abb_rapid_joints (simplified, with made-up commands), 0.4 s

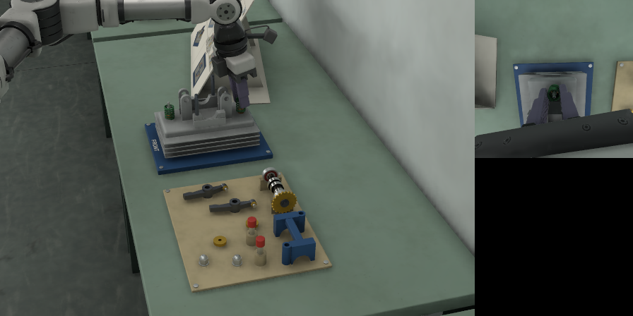R joints -53 92 91 81 90 80 161, 854 127 953, 16 -3 -99, -15 -99 1, 21. Torso joints 686. Base. Camera 82 -1001 1695, 47 69 -55, 83 -56 -1
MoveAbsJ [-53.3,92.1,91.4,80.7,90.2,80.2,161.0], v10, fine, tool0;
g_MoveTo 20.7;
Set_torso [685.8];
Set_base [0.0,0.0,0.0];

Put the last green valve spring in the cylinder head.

MoveAbsJ [-53.3,91.8,91.7,80.8,90.5,79.8,160.9], v10, fine, tool0;
g_MoveTo 31.7;
